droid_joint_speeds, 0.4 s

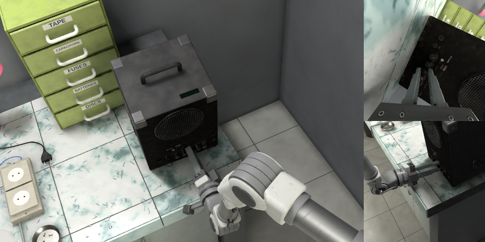R joints -25 79 0 89 29 -74 63, 682 182 55, 99 -5 -9, 10 37 92, 18. Torso joints 310. Camera -41 369 1192, 59 -14 -79, -39 -91 -12

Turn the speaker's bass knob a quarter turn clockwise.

[0.06, 0.01, 0.08, 0.00, -0.04, -0.05, 0.21, 1.00, 0.000]
